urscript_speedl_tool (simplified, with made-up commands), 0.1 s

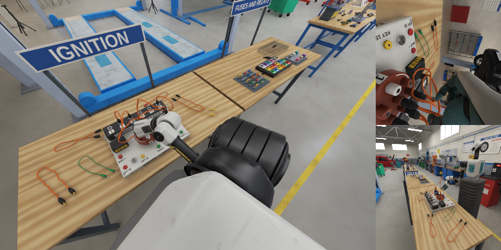R -243 537 364, -49 55 68, -80 3 -60, 17, tips 15 24 124, 15 69 125, 6 43 74, -10 40 66, -21 39 59. Base. Head -52 55. Camera 736, 0 82 57, 100 0 0

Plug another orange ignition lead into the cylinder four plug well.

speedl(in_tool([0.000, 0.000, 0.000, 0.00, 0.00, 0.00]), a=5)
rq_move(210)
set_thumb([0.000, 0.000, 0.000])
set_index([0.000, 0.000, 0.000])
set_middle([0.000, 0.000, 0.000])
set_ring([0.000, 0.000, 0.000])
set_little([0.000, 0.000, 0.000])
set_base([0.000, 0.000, 0.00])
set_head([0.00, 0.00])
